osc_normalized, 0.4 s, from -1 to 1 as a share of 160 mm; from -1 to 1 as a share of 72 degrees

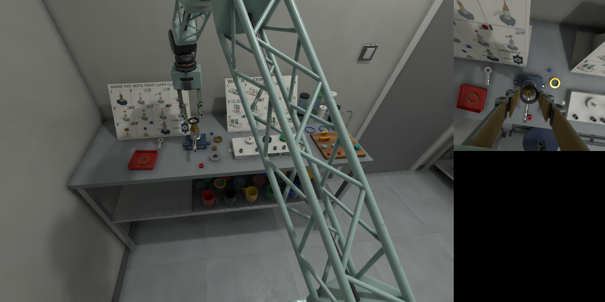R 898 282 182, -1 0 -100, 0 -100 0, 52. Camera 62 202 737, 72 -8 -69, -10 -99 0

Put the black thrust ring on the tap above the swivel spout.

[-0.003, -0.001, -0.077, 0.000, 0.000, 0.000, 0.52]
